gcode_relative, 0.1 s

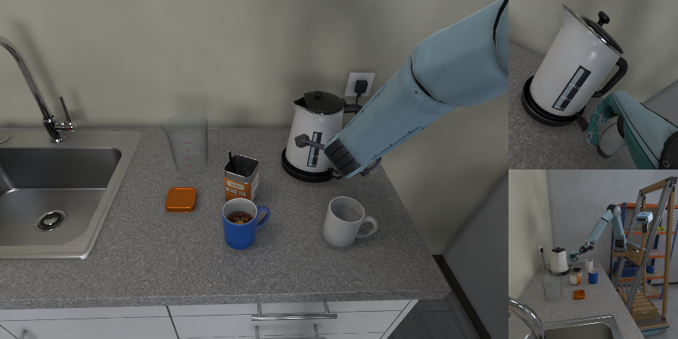R 773 133 80, 23 -9 -97, 86 -44 25, 0, tips 17 40 107, 20 51 108, 6 43 69, -10 41 61, -21 40 55. Camera 177 396 594, 75 -5 -65, -4 -100 3

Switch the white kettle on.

G91 G1 X1.8 Y-1.4 Z-1.6
M100 (thumb) 0.3 -0.8 -1.5
